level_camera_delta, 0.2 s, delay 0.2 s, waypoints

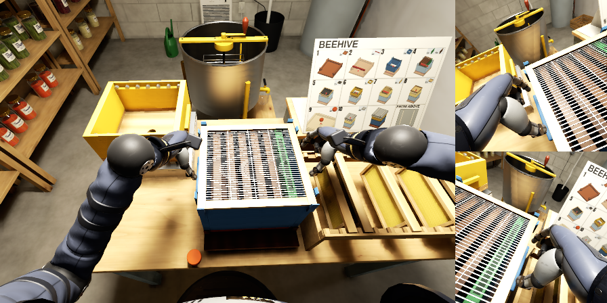R 217 473 326, -30 95 -1, -4 -1 100, 52, tips 15 0 124, 15 92 125, 6 43 74, -10 41 66, -21 39 60. L -90 473 316, 31 95 2, 4 1 -100, 52, tips 16 -1 124, 15 -93 125, 6 -44 74, -10 -41 66, -21 -39 60. Base. Camera 704, 0 81 59, 100 0 0

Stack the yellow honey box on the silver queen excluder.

R494477504500499501498t500503500i500497500m500500499r500500500l500500498 L490475505499501501498t499497500i500502500m500500499r500500500l501499499 B500500499
